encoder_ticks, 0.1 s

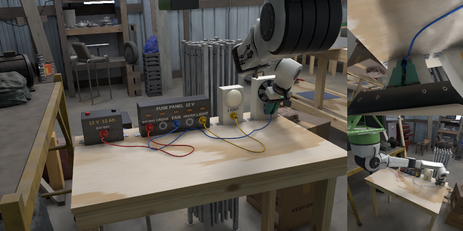R joints 9 70 81 41 -44 -63 -58, 967 -353 872, 50 0 -86, 1 100 1, 12. Torso joints 481. Base. Camera -174 362 1318, 91 -23 -33, -26 -96 -5
2154,2844,2972,2515,1542,1334,1387,12,481,0,0,2048

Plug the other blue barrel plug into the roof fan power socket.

2167,2847,2964,2481,1553,1361,1397,0,481,0,0,2048
